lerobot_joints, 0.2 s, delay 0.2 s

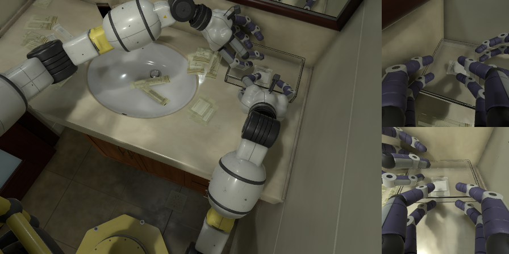R joints 35 -11 -15 92 3 -73 88, 966 -21 865, 77 31 -55, 37 -93 0, 59, tips 29 -42 234, 29 42 234, -29 43 234, -29 -42 234. L joints 65 25 -51 66 -98 51 -119, 1050 114 900, 52 -67 -53, -79 -61 0, 70, tips 29 48 235, 29 -48 235, -29 -48 235, -29 48 234. Torso joints 553. Camera 363 -166 1682, 31 27 -91, 68 -73 2
{"right_j1.pos": 35.4, "right_j2.pos": -10.8, "right_j3.pos": -15.3, "right_j4.pos": 92.3, "right_j5.pos": 2.9, "right_j6.pos": -72.6, "right_j7.pos": 87.8, "right_grip.pos": 29, "right_thumb_x.pos": 29.5, "right_thumb_y.pos": -42.3, "right_thumb_z.pos": 234.3, "right_index_x.pos": 29.5, "right_index_y.pos": 42.4, "right_index_z.pos": 234.3, "right_middle_x.pos": -29.5, "right_middle_y.pos": 43.1, "right_middle_z.pos": 234.0, "right_ring_x.pos": -29.5, "right_ring_y.pos": -41.8, "right_ring_z.pos": 233.7, "left_j1.pos": 64.8, "left_j2.pos": 24.6, "left_j3.pos": -51.3, "left_j4.pos": 66.4, "left_j5.pos": -98.1, "left_j6.pos": 50.7, "left_j7.pos": -118.7, "left_grip.pos": 35, "left_thumb_x.pos": 29.5, "left_thumb_y.pos": 47.7, "left_thumb_z.pos": 234.6, "left_index_x.pos": 29.5, "left_index_y.pos": -47.8, "left_index_z.pos": 234.6, "left_middle_x.pos": -29.5, "left_middle_y.pos": -48.1, "left_middle_z.pos": 234.7, "left_ring_x.pos": -29.5, "left_ring_y.pos": 47.9, "left_ring_z.pos": 234.4, "t1.pos": 552.6}

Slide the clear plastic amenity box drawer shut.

{"right_j1.pos": 35.3, "right_j2.pos": -11.1, "right_j3.pos": -15.5, "right_j4.pos": 92.1, "right_j5.pos": 1.9, "right_j6.pos": -71.8, "right_j7.pos": 88.3, "right_grip.pos": 33, "right_thumb_x.pos": 29.5, "right_thumb_y.pos": -49.3, "right_thumb_z.pos": 234.3, "right_index_x.pos": 29.5, "right_index_y.pos": 49.4, "right_index_z.pos": 234.3, "right_middle_x.pos": -29.5, "right_middle_y.pos": 49.7, "right_middle_z.pos": 234.4, "right_ring_x.pos": -29.5, "right_ring_y.pos": -52.3, "right_ring_z.pos": 235.8, "left_j1.pos": 64.8, "left_j2.pos": 24.6, "left_j3.pos": -51.4, "left_j4.pos": 66.3, "left_j5.pos": -98.0, "left_j6.pos": 50.9, "left_j7.pos": -118.8, "left_grip.pos": 38, "left_thumb_x.pos": 29.5, "left_thumb_y.pos": 53.7, "left_thumb_z.pos": 234.6, "left_index_x.pos": 29.5, "left_index_y.pos": -53.8, "left_index_z.pos": 234.7, "left_middle_x.pos": -29.5, "left_middle_y.pos": -52.0, "left_middle_z.pos": 234.7, "left_ring_x.pos": -29.5, "left_ring_y.pos": 58.2, "left_ring_z.pos": 235.5, "t1.pos": 552.4}
